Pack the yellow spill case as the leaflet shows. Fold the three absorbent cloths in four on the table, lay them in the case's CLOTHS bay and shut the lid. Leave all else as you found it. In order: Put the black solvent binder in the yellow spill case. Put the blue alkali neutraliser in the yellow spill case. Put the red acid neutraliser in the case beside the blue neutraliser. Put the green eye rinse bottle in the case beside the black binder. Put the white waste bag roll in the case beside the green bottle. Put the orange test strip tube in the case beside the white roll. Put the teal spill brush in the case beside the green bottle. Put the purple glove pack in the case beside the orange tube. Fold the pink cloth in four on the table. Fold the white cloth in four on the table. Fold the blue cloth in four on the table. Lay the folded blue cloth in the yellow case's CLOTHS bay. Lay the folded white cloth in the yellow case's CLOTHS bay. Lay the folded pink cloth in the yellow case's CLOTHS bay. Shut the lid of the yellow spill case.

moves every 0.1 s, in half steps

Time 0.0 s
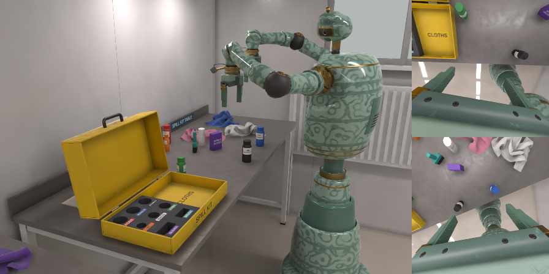C516 R560561734500600500558500581110e626511765 L526572631500600499559501581110e562541573

hold
E492503
E470510
E439520
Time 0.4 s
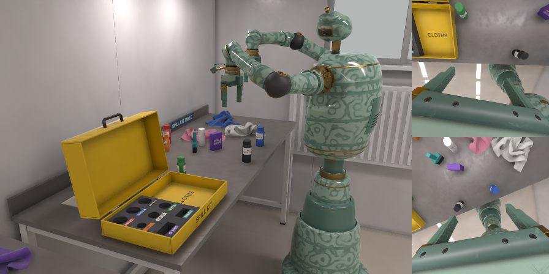C516 R560561734500600500558500581110e626511765 L526572631500600499559501581110e562541573

E406532
E378541
E359547
E350550
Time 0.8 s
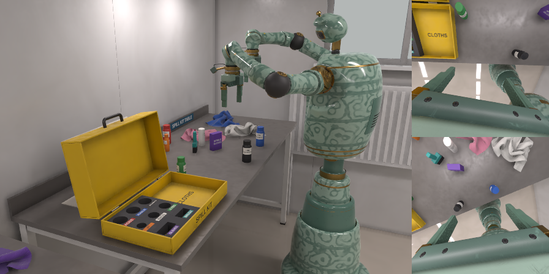C516 R560561734500600500558500581110e626511765 L526572631500600499559501581110e562541573

E354549
E369544
E395535
E430524
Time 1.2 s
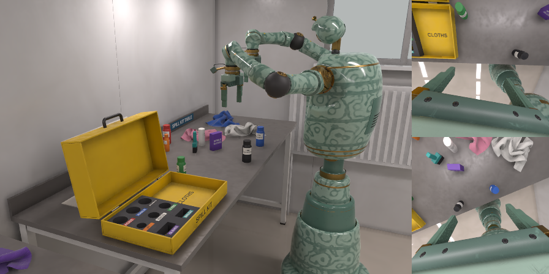C516 R560561734500600500558500581110e626511765 L526572631500600499559501581110e562541573

hold
hold
hold
hold
hold
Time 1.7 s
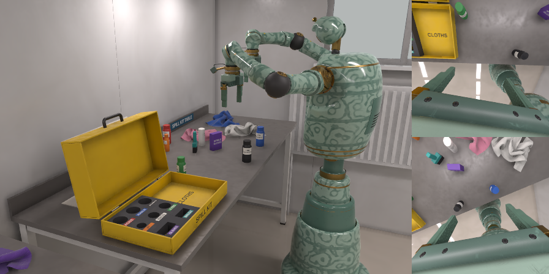C516 R560561734500600500558500581110e626511765 L526572631500600499559501581110e562541573

hold
hold
R507512503501500502500 L507510510501500502500
R511526505502500503496 L514522522502500503496
R514540509502500503500 L520532535502500503500
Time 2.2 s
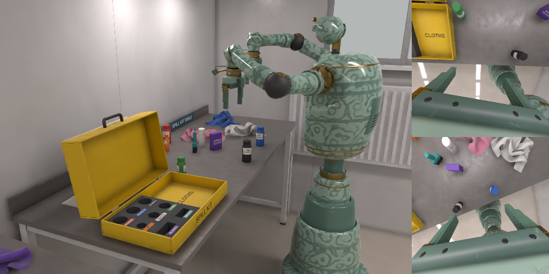C516 R562565735499600501558499581106e626512767 L528575634498600500559501581106e562542573

R517548510504500505497 L524540544504500505497
R520556510505500506500 L525546548505500506500
R521558512505500506497 L528548549505500506497
R521558512504500505500 L529550550506500505500e487498512
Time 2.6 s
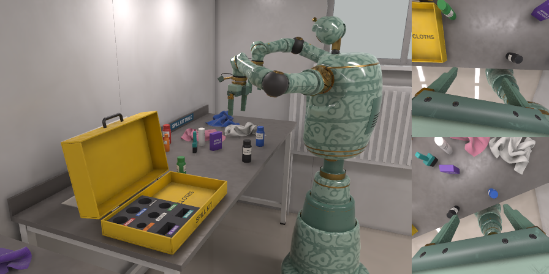C516 R566578737495600505558499581100e629517774 L534585644494600503559501581100e560541574

R521558512502500506496 L528550552506500505496e482498516
R521560512503500508500 L526548550505500506500e480494520
R521560512505500506497 L528548552505500506497
R523558511505500506500 L529548550506500505500
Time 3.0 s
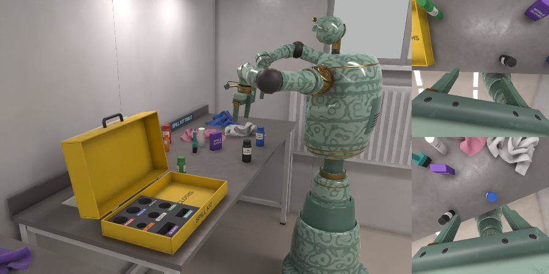C516 R570591740490599507559500581093e631523780 L540596655490599506559501581093e556539579

R521558512505500506497 L529550550506500505497e472496533
R521558512504500505500 L528550552507500507500e469500540
R521560512504500505497 L528550552506500508497
R521560512505500506500 L528548552505500506500
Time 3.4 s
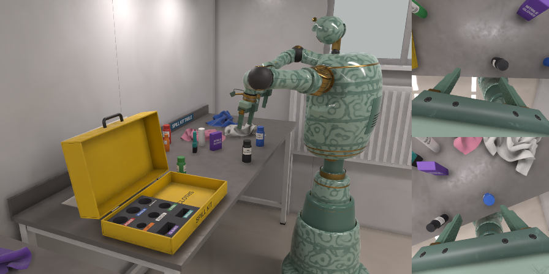C516 R575604742486598510559500581087e633530784 L546607666485598510559501581087e549537589

R521558512505500506497 L528550552506500505497
R521558512505500506500 L528550552507500507500
R521558512505500506500 L529548550506498508500
R520550510504500505497 L524542544505498506497
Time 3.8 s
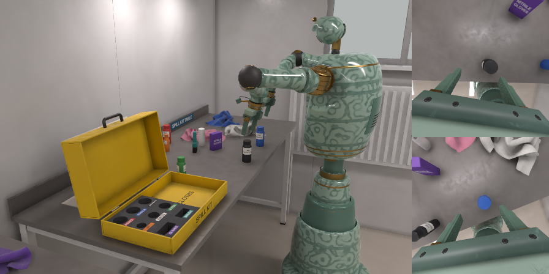C516 R579617745481597514558500581081e634536787 L552618677481597513559501581081e541539604

R516542508502500503496 L520536538505500504496
R512534506502500503500 L516528528
R510524503502500503500 L510518520502500503500
L505508511
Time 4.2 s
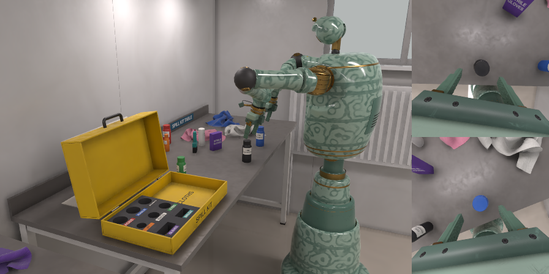C516 R582623746479597515558500581080e635540788 L554623683479597515559500581080e538542613

R503502500
hold
hold
hold
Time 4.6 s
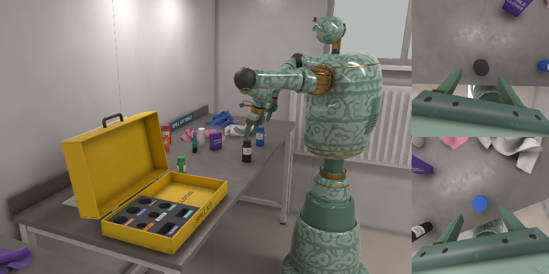C516 R582623746479597515559500581080e635541789 L555623683479597515559500581080e538542614

R498508501 L498508501
R495520504500500500497 L497520502500500500497
R494530505 L495530504
R494536505 L495538504
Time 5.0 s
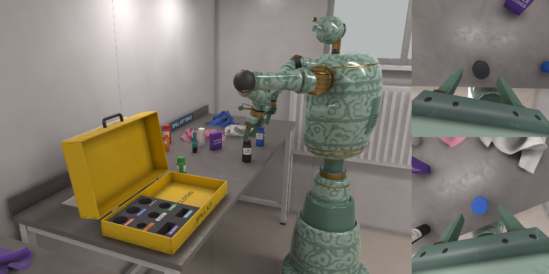C516 R581628747479597515559500581077e635543788 L554628684479597515559500581077e537544615

R494540505 L494542505
R494542505498500501496e499538498 L494542505500502500496
R492544506 L494542505
R492544506 L494544505
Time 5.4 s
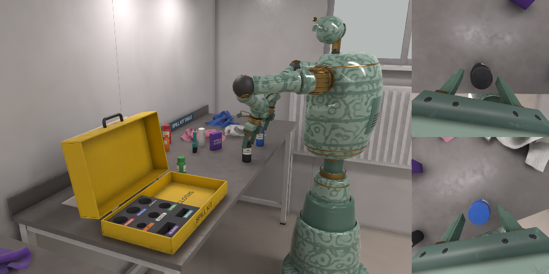C516 R579638748479597515559500581073e634550788 L552638685479597515559500581073e537550618

R494538505 L494538505
R495532504500502500497 L495532504503500500497
R495522504 L497522502
R497516502 L497516502
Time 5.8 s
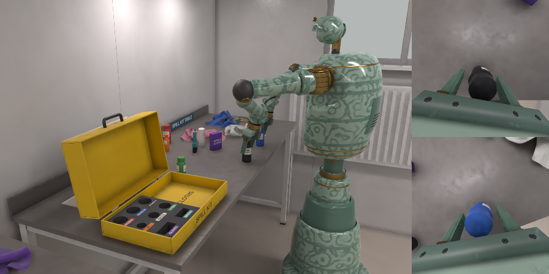C516 R578644749479597515559500581070e633555786 L551645686479597516559499581070e537555619

L498508501
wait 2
L502498499
R500500500
hold
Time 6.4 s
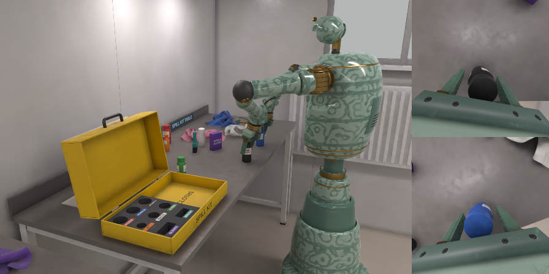C516 R578645749479597515559500581070e633556786 L551645686479596516559499581070e537555620

L502498499
hold
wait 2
R502498499500500500460 L500498500500500500460
hold
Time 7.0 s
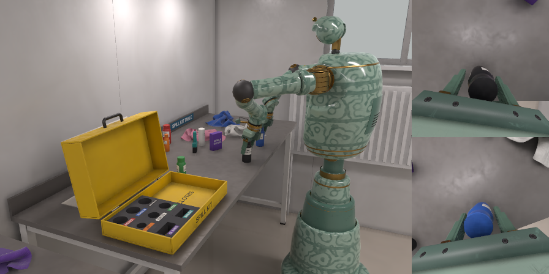C516 R578645749479597515559500581047e633556786 L551645686479596516559499581050e537555619

hold
R500500500
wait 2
R500484500 L501484502
R500466500 L502466503e498474504
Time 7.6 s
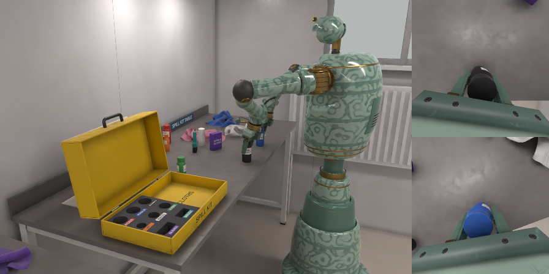C516 R578644749479597515559500581047e633555786 L551644686479596516559499581047e537554619

R503448500 L502448506e497464500
R506436505 L500438510e500462503
R513438515 L499440523
R520446525 L497448537
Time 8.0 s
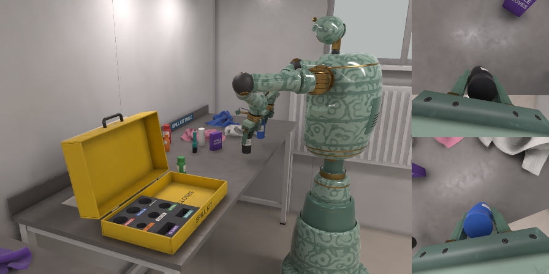C516 R579632750479597515559501581047e635547789 L551632688479596516559499581047e537546620

R530456538 L496456555
R537466545 L494464564
R536472543 L495470561
R531476537 L496476550
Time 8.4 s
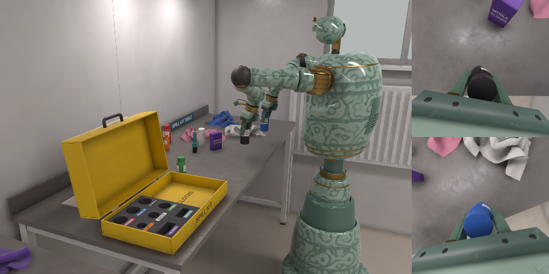C516 R586624759479597514559501581047e645541796 L549624701479597515559500581047e536541631

R524482527 L497482537
R518486519 L497486527
L499492516
L501496504
